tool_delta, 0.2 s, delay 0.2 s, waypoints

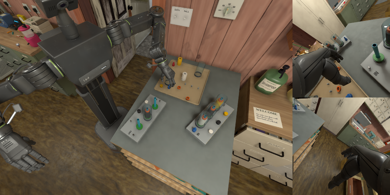R -402 477 111, 0 100 0, 75 0 -67, 81, tips 13 -10 103, 18 89 104, 3 90 105, -11 90 102, -24 88 86. L 102 620 545, -1 100 -1, -70 0 71, 55, tips 12 -6 104, 20 -73 105, 5 -73 105, -9 -34 56, -18 -32 50. Base. Camera 1651, -3 81 58, 100 4 0

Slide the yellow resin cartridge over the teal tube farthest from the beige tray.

R499500500500500500500t500500500 L387543509500499491499t500499500i500500500m500500500r500500500l500500499 B500500500
